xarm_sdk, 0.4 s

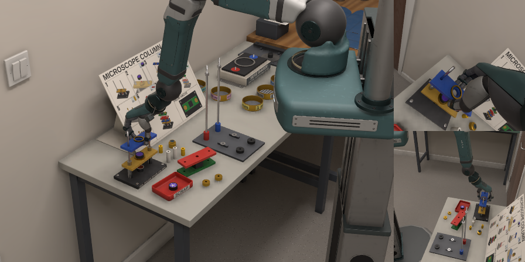R 563 -250 131, 0 0 -100, 88 -47 0, 39, tips 15 19 124, 24 72 125, 6 73 126. Base. Camera 172 1423 1220, 10 -84 -53, -99 -12 0
arm.set_servo_cartesian([562.9, -250.3, 131.2, -179.8, 0.1, 62.1])
arm.set_gripper_position(343)
arm.move_thumb(14.5, 18.7, 124.3)
arm.move_index(23.8, 72.4, 125.3)
arm.move_middle(6.1, 72.6, 125.5)
base.move(0.0, 0.0, 0.0)

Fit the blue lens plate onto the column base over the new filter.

arm.set_servo_cartesian([563.1, -250.4, 89.5, -180.0, 0.1, 62.1])
arm.set_gripper_position(215)
arm.move_thumb(15.4, 36.6, 120.5)
arm.move_index(22.9, 63.6, 123.5)
arm.move_middle(5.7, 63.9, 123.1)
